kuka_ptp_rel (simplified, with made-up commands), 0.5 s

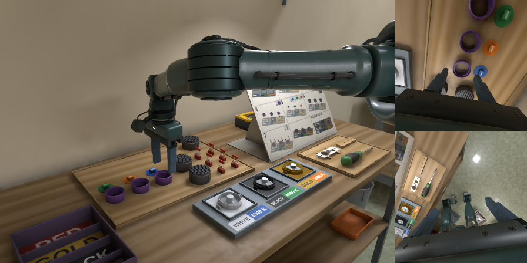R joints 117 36 -92 106 -65 97 -109, 399 -119 312, 0 0 -100, 0 -100 0, 110. L joints 83 106 -101 83 -85 72 -69, 236 668 63, 1 0 -100, 71 71 0, 60. Torso joints 400. Base. Camera -494 521 447, 93 7 -37, 8 -100 1

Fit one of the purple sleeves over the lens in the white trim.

L: PTP_REL {A1 -0.59, A2 -0.81, A3 -1.13, A4 -1.24, A5 0.45, A6 -1.25, A7 -0.61}
